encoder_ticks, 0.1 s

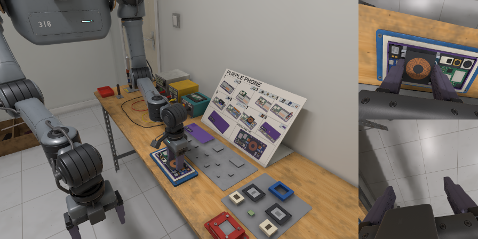R joints 33 -8 -12 57 -1 -91 15, 598 -103 99, 0 0 -100, 0 -100 0, 94. L joints 1 1 -11 91 27 -92 75, 433 213 35, 0 0 -100, -100 -2 0, 51. Torso joints 517. Base. Camera 973 -103 603, -73 45 -52, 53 85 -1
2424,1957,1912,2693,2042,1017,2217,94,2064,2059,1922,3082,2354,996,2902,51,517,0,0,2048

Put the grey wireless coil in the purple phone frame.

2424,1958,1912,2693,2042,1017,2217,94,2063,2055,1923,3075,2354,1004,2901,47,517,0,0,2048
